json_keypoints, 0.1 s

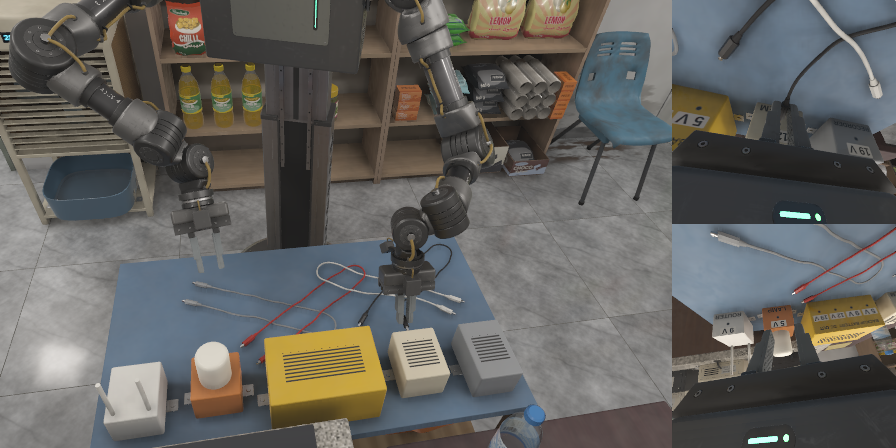R 547 -64 159, 57 30 -77, -46 89 0, 29. L 530 349 53, 35 11 -93, -31 95 -1, 10. Base. Camera 1202 229 937, -73 -5 -69, -12 99 6
{"right": {"points": [479.1, -99.9, 251.0, 558.8, -86.2, 159.1, 536.0, -42.3, 159.1]}, "left": {"points": [488.0, 336.1, 164.1, 525.8, 363.7, 52.6, 535.2, 334.7, 52.7]}, "base": [0.0, 0.0, 0.000]}

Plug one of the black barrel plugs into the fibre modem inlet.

{"right": {"points": [478.8, -99.9, 251.2, 558.5, -86.2, 159.2, 535.7, -42.3, 159.2]}, "left": {"points": [493.7, 337.9, 161.7, 533.7, 360.5, 50.4, 539.9, 341.2, 50.5]}}
